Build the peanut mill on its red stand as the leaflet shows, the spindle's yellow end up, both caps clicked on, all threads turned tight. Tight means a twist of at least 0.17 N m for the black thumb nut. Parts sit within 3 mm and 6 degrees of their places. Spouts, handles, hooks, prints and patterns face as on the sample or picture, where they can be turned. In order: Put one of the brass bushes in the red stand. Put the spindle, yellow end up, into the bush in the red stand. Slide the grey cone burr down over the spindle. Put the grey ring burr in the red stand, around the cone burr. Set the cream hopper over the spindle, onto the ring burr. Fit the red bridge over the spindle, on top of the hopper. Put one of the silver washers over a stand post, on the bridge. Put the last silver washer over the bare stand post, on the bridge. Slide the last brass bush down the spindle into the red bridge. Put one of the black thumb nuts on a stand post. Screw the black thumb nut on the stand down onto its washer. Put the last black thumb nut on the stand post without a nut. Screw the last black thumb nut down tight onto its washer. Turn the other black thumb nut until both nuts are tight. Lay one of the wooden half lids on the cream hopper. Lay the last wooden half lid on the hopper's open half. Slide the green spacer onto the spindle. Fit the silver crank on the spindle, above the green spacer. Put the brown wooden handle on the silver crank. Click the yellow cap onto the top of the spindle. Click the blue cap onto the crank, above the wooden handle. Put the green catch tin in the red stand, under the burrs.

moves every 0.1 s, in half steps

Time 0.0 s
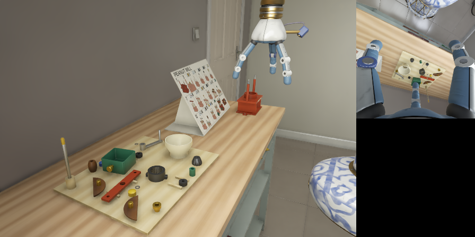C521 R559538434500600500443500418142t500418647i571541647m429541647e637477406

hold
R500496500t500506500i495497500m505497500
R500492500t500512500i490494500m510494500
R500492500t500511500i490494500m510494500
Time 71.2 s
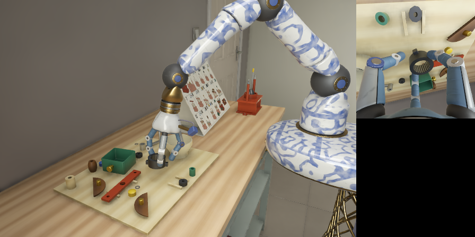C521 R484600427481598491411479459055t500466647i533517647m468517647e560491448

R505478510500502500500m517497495
R515464529i483498496m518497495
R524454550499504502500i482498496
R536448571499504502500
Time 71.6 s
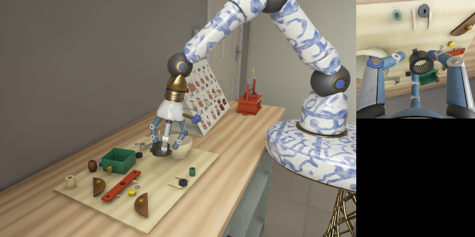C521 R488592435480598491411478461055t500466647i533517647m468517647e565485452

R542448588499504502500i481498496m519497495
R548450599499506502500i480498495
R552454602502506501500m520497495
R553458605502506501500i479498494m521497494
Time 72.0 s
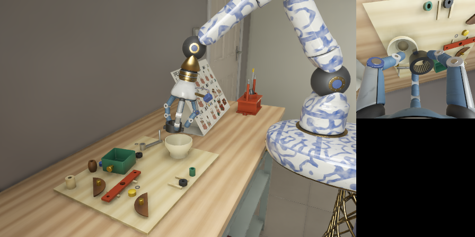C521 R498582457478597492410477464055t500466647i533517647m468517647e579476461

R555460606500506500500
R557464605500506500500i478498494
R557466605500504500500m522497494
R558468603500504500500i477498494
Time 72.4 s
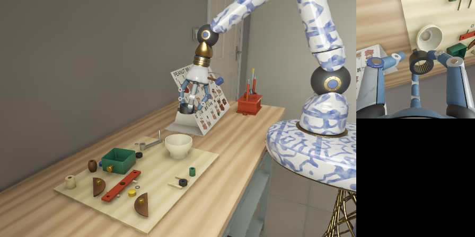C521 R511574480477597493409475468055t500466647i532517647m468517647e592470467

R560468603499506502500i476498493m523497494
R560470601m523497493
R563472600502504501500i476497493m524497493
R566472599502506501500i475497493
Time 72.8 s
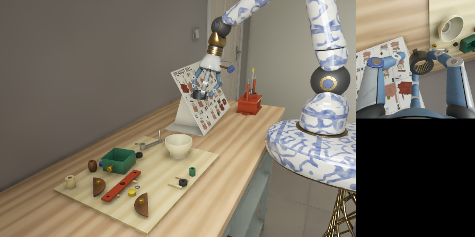C521 R523568500475597493408474470055t500466647i532518647m468517647e601468469

R566472597500506500500i475497492m525497493
R570474599500504500500i474497492m526497492
R570476594499504502500
R572474593501506503500
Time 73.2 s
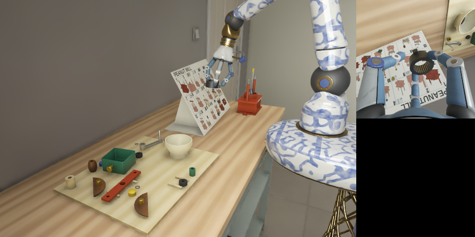C521 R540562524473596494407472474055t500466647i532518647m468517647e606467472

R574476594i473496491m527496492
R577476593500504500500m527496491
R577478593500506500500i472496491m528496491
R578478589501506503500
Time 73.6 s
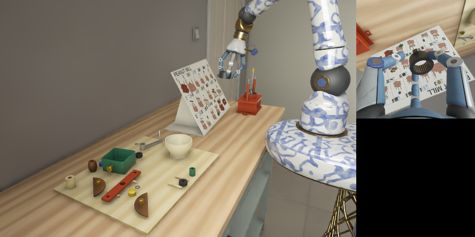C521 R555558542472596494407472477055t500466647i532517647m468517647e608468478

R580476588501506503500i471496490m529496491
R582478588500506500500
R580480588500504500500m530496490
R582482588499504502500i470496490e499522555
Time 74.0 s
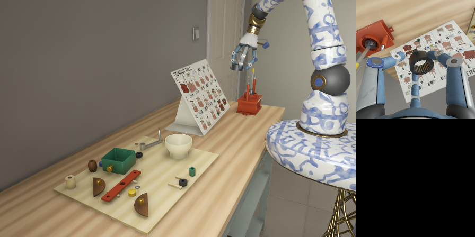C521 R575552564470595495407470481055t500466647i532517647m468517647e609471487

R585482587501506503500i470496489
R583486586501506503500i469495489m531496489
R582490584499506502500
R573498574499506502500i469495488
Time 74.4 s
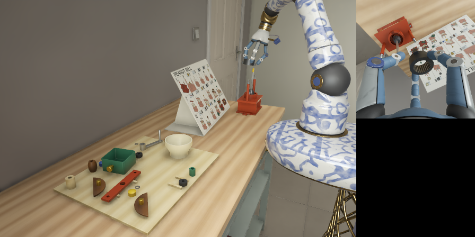C521 R594550583469595496406468485055t500466647i532517647m468517647e611478502

R559508560501506503500i468495488m532496489
R539520538m532496488
R522536521i467495488m533496488
R507558509
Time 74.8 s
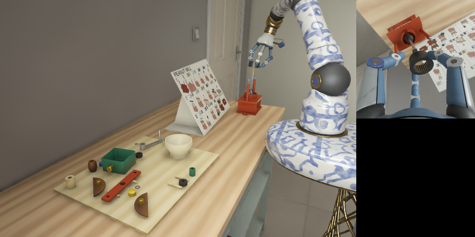C521 R601557590468595497406467487055t500466647i532517647m468517647e614484511

R501578503i467495487m533495487
R500594500i466495487m534495487
R501604498
R501592498
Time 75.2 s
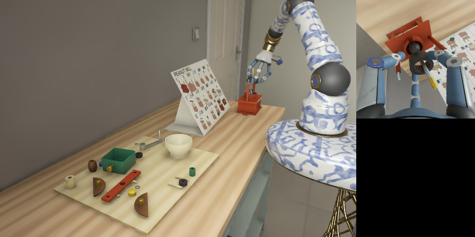C521 R602578590467594496406467487055t500466647i532517647m468517647e614488516

R500572500i465495486m535495486
R500550500
R500528500m536495486
R501512498i464495485m536495485
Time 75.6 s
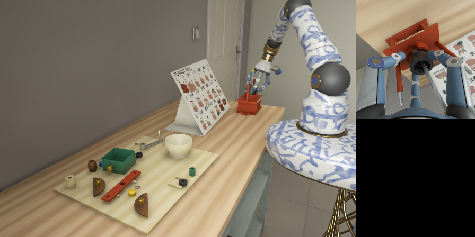C521 R601588590468595497406467487055t500466647i532517647m468517647e614492519

hold
Ri464494485m537495485
R500498500i463494485
Rm537495484
Ri463494484m538495484
Ri462494484
hold
Rm539494483
R498500499i461494483
R496502500
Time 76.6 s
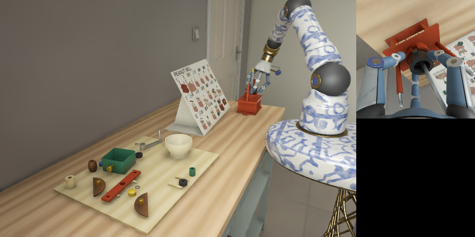C521 R601589590468595497406468487055t500466647i532517647m468517647e614492519

R496510500499500502500e492506504
R498518499i460494483m540494482
R500520500i460494482
R500514500
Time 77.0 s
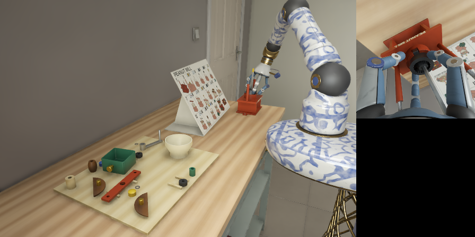C521 R601593591467594497407467487055t500466647i532518647m468518647e613494521

R500508500i459493482m541494482
hold
Ri459493481m541494481
hold
Rm542493481
R502502501
R502506501t500497500i460494482m540495482
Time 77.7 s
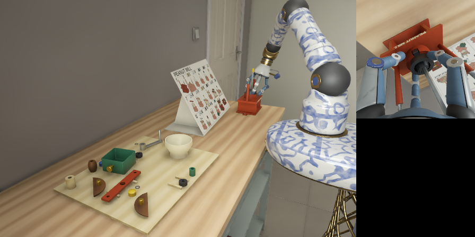C521 R601593591467594496407467487055t500466647i532518647m468518647e613495521

Rt500492500i465497485m536498485
Rt500487500i470500488m531501487
Rt500487500i474502490m527503489
Ri476503491m525503490
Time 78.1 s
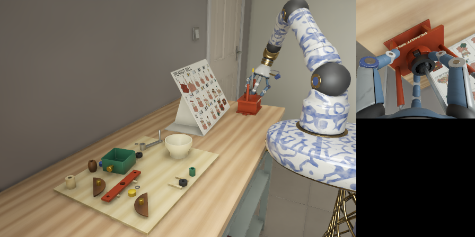C521 R601594591467594496407467487068t500452647i532521645m468523646e613495522

R498502499i478503492m523502491
Ri480503494m521502493
Ri482503496m520502494
Ri483503497m518503495
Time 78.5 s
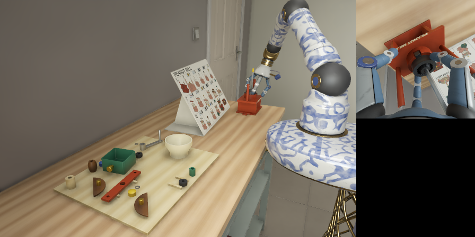C521 R601594591467594496407467487071t500450647i532524645m468525645e613495522

Ri485503497m516503496
Ri486504498m513501497
Ri488504498m511500498
Ri490504499m509500499
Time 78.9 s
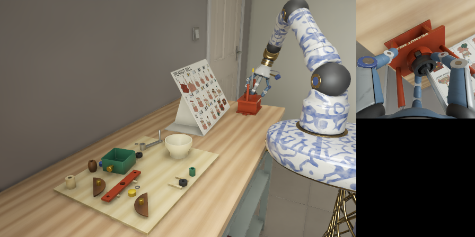C521 R601594591467594497406467487073t500450647i533527646m468526645e613495521

Ri493502499m507501499
Ri495501500m505501500
Ri496501500m504501500
Ri498501500m503504500
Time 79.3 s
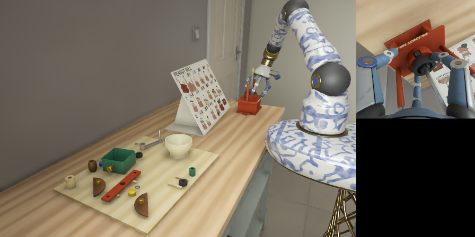C521 R601594591467594497406467487074t500450647i533527646m467526646e613495521

Ri500501500m501504500
Ri502501500m500504500
Ri503500500m498502501
Ri505500500m496501501
Ri508498500m492496500
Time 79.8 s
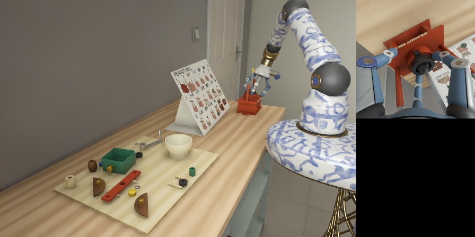C521 R601594590467594497407467487079t500449647i536528646m465530647e613495521

Rt500500499i507498500m492495500
Rm494496500
Ri503499500
Rm498500500
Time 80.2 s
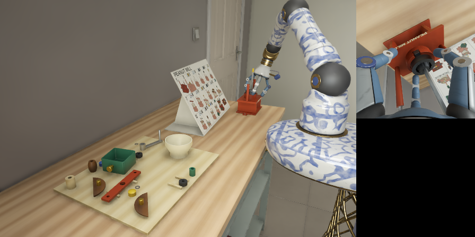C521 R601594591467594497407467487084t500449646i544525646m457525647e613495521

hold
hold
R500490500
R500476500
R500454500
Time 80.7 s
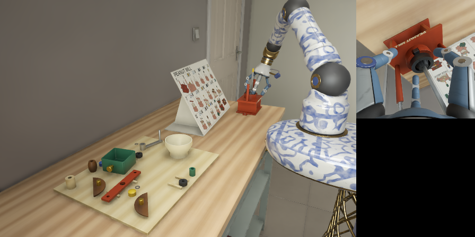C521 R601592591467594497407467487085t500449646i544525646m456525647e613494521

R501434498
R501414498
R498404499
R498410499
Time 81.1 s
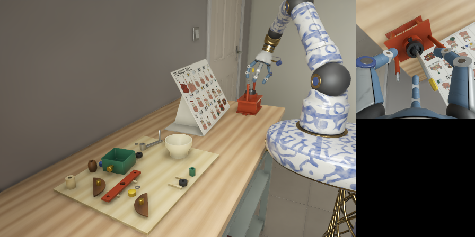C521 R601574591467594497407467487085t500449646i544525646m456525647e614488515

R499424497
R495440490501500498500
R486456475t500498500i502502500m498501500
R469470450500498496500t500492500i507505500m493504500
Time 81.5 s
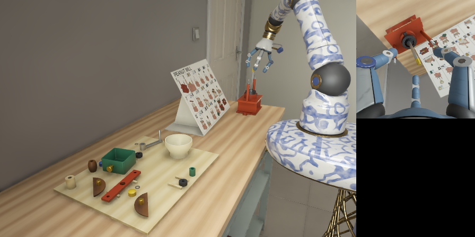C521 R599560588468595498406468487086t500449646i544525646m456526647e613483509

R454484429500498494500t500487500i511507500m488507500
R443494419500498494500t500488500i510506500m489506500
R438500415498498493500
R433506415498500493500
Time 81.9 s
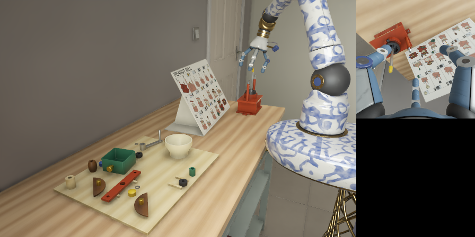C521 R589558573472596498405472486111t500436646i554532647m445532647e610474494

R431508417500500494500
R430510418500498494500
R429512420500498494500i501500500
R427512422500498494500
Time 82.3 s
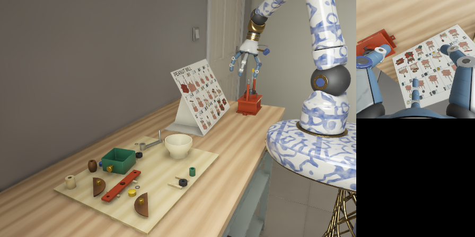C521 R574560555477597498404477485114t500435646i556532646m444533647e609469481

R427512422500498496500
R427512422500500496500
R429512420500500496500
R429514420500498496500
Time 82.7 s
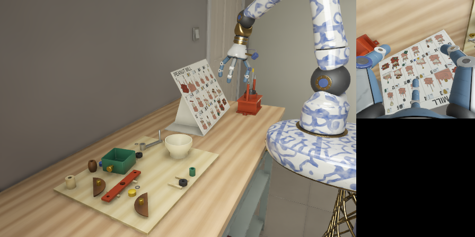C521 R556563535482598499403482485114t500435646i556532647m444533647e608467474

R429514420500498496500
R432514419500500496500
R433516417500500496500
R435516418500500496500
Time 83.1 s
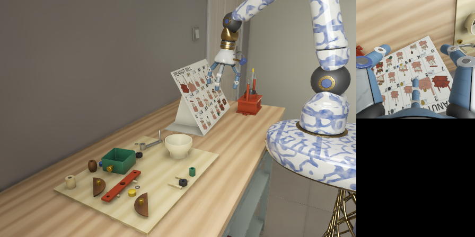C521 R541566517486599499402486484114t500435646i556532647m444533647e605467470

R435518418500498496500
R435518416500498496500
R436520414500500496500
R435520416500500496500
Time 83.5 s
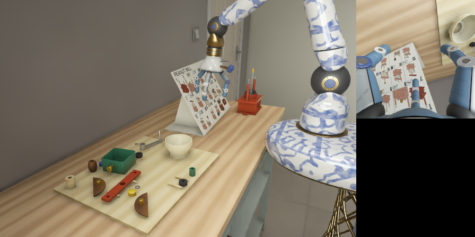C521 R526571499490599499402490484114t500435646i556532647m444533647e597468469

R436524414500498496500e451516484
R438526415500498496500
R439528418500500496500
R436532419500500496500
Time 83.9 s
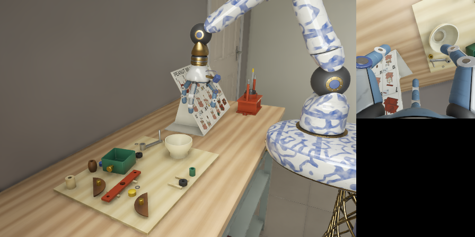C521 R513577480495600499402495483114t500435646i556532647m444533647e585473465

R437536423500498496500
R442542432501498496500
R450546441501500496500
R466548460499500497500
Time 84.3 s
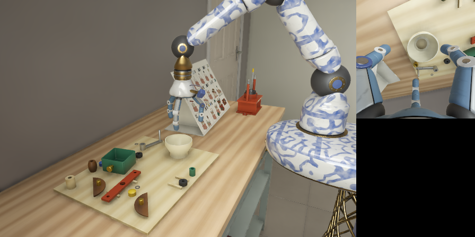C521 R500586464499600500401499483114t500435646i556532647m444533647e571481461

R481546478499498497500
R494534493
R498522499
R502512501
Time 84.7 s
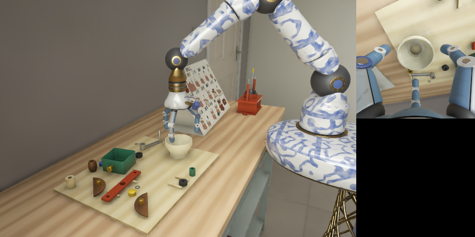C521 R497594461501600500402501482114t500435646i556532647m444533647e565486461

hold
hold
hold
hold
R499510502
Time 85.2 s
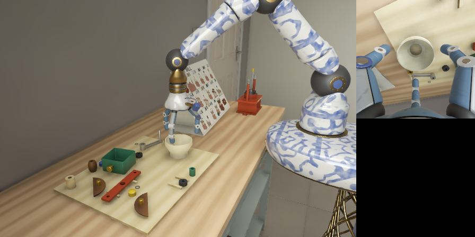C521 R497594461500600500402500482114t500435646i556532647m444533647e565486461

R497522501
R497532501499500502500
R500536500
R500530500
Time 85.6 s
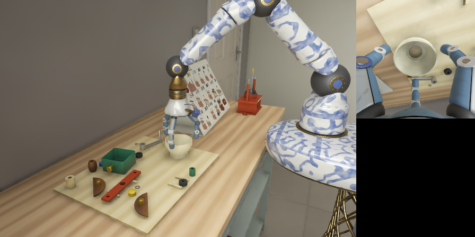C521 R497601462500600499402500482114t500435646i556532647m444533647e562488461

R500518500
R500508500
hold
hold
Rt500506500i495498500m504498500
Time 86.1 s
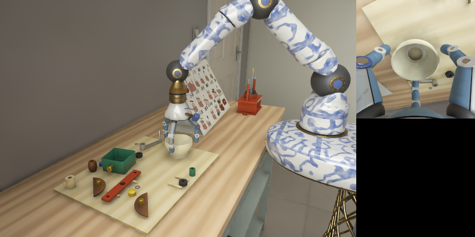C521 R497603461500600499402499482114t500435646i556532647m444533647e561489461

hold
Ri495497500m504498500
Ri495497500m504497500
Ri495497500m504497500
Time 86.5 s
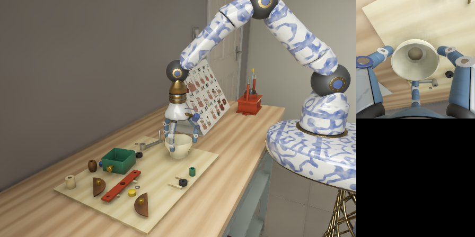C521 R497603461499600499402499482102t500440646i550529646m449530647e561489461

Rt500502500i495497500m504497500
Rt500503500i495497500m504498500
Rt500504500i495497500m505498500
Rt500504500i499500500m501500500
Rt500507501i490494500m511494500
Rt500516500i478487497m522487498
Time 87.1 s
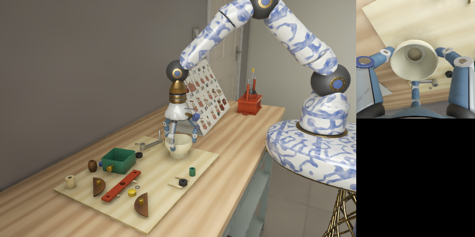C521 R497603461500600499402499482093t500444646i546526647m453527647e561489461

Rt500524497i469482492m531482493
R502496501
R502488501
R500472500i471483493
R500456500
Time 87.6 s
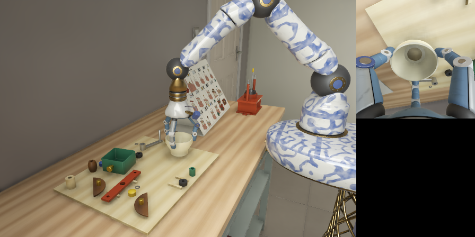C521 R497602462500600499402500482091t500444646i544526646m453527647e563488461

R500452500
R500462500
R500476500
R500490500
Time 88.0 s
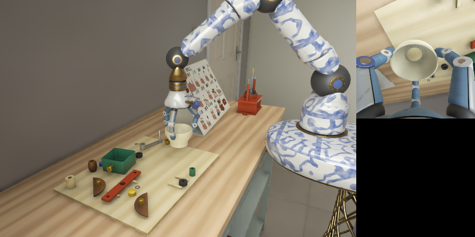C521 R497593461499600499402499482091t500445646i544526646m453527647e566485461

hold
hold
R503490503
R506478507
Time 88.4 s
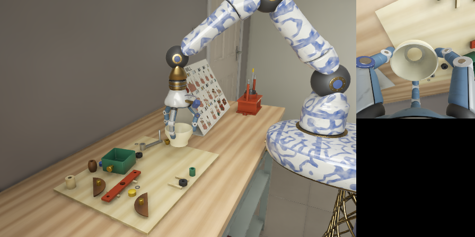C521 R497592462500600499402499482091t500445646i544526646m453527647e567484461

R516466521500498500500
R529458536500496500500
R544452555500496500500
R552448566501494498500
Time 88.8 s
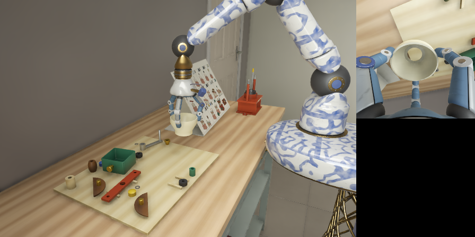C521 R503583469499600499402499480091t500445646i544526646m453527647e574479464

R556450574501494498500
R559454577501494498500
R561458578500494500500
R561460578500494500500
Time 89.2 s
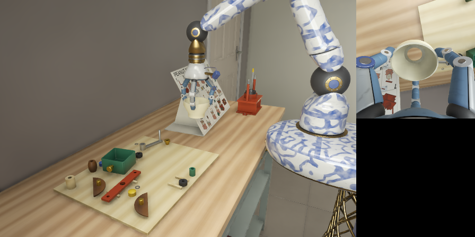C521 R516573486499600499403499475091t500445646i544526646m453527647e587472467

R561460578501494498500
R559462577501494498500
R561464578501494498500
R562464581501494498500
